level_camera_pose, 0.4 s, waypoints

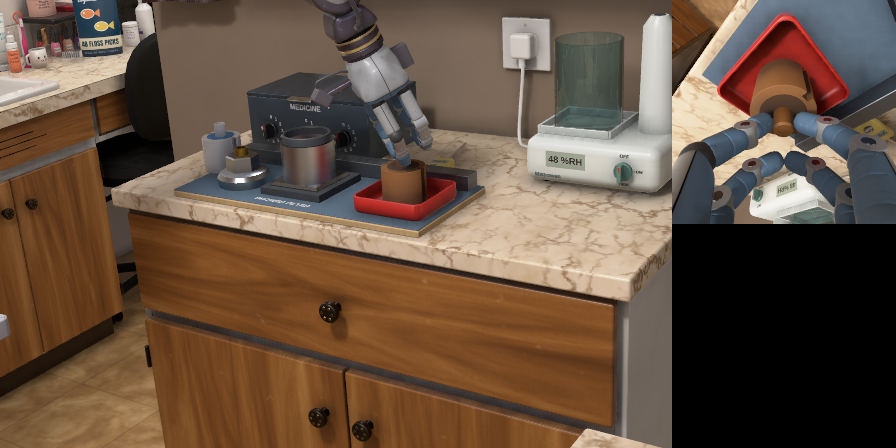R 69 421 1392, 36 93 9, -23 0 97, 17, tips 19 -16 147, 18 16 146, -18 7 144, -18 -8 143. Camera 517, -3 35 94, 100 8 0
R517605598536593509477500597017t500500500i500500500m500500500r500500500

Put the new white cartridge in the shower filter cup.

R517605598537593509477500597027t500495500i500505500m500514502r500487502
